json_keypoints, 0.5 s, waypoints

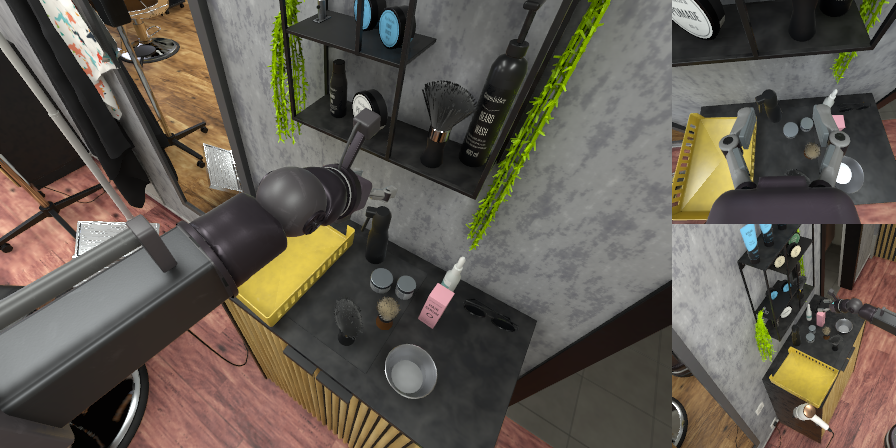R 642 681 428, 52 70 -49, 80 -60 1, 52. Camera 593 309 775, -1 64 -77, 100 3 1
{"arm": {"points": [579.9, 597.7, 487.5, 613.5, 702.8, 428.2, 671.2, 660.0, 428.7]}}

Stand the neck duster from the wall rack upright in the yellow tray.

{"arm": {"points": [657.3, 675.2, 495.9, 705.3, 781.6, 450.3, 758.6, 733.4, 450.8]}}
